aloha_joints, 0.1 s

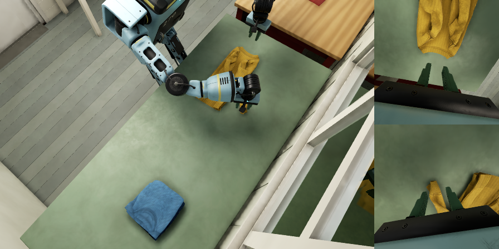R joints 92 15 -67 61 64 -93 -78, 617 -133 55, 0 1 -100, -88 -48 -1, 45. L joints 103 46 -82 113 -97 94 -24, 454 204 130, 0 1 -100, -100 1 0, 28. Torso joints 433. Base. Camera 749 -710 1180, -24 28 -93, 80 60 -3
[1.791, 0.807, -1.423, 1.979, -1.692, 1.636, -0.425, 0.26, 1.602, 0.268, -1.165, 1.064, 1.112, -1.629, -1.369, 0.41, 0.433, 0.000, 0.000, 0.000]

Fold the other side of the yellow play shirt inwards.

[1.791, 0.806, -1.423, 1.979, -1.692, 1.636, -0.424, 0.26, 1.585, 0.248, -1.173, 1.031, 1.098, -1.602, -1.380, 0.41, 0.433, 0.000, 0.000, 0.000]
